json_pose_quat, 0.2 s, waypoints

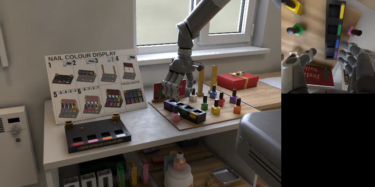R 714 66 888, -3 8 -100, -42 90 8, 74, tips 0 -50 176, 30 47 178, 0 47 178, -30 47 178. Camera -232 450 1260, 92 -20 -34, -21 -98 -1
{"arm": {"position": [0.714, 0.066, 0.888], "rotation": [0.009, 0.214, -0.976, -0.041], "gripper": 0.074, "thumb": [0.000, -0.050, 0.176], "index": [0.030, 0.047, 0.178], "middle": [0.000, 0.047, 0.178], "ring": [-0.030, 0.047, 0.178]}}

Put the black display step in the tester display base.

{"arm": {"position": [0.703, 0.079, 0.880], "rotation": [0.008, 0.214, -0.976, -0.038]}}
